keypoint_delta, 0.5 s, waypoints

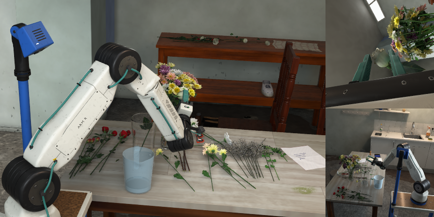R 105 675 1838, 7 -41 91, -25 87 41, 38. Camera 1000, 1 37 93, 100 -3 0

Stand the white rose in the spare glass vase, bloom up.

R501504500519439472483560530
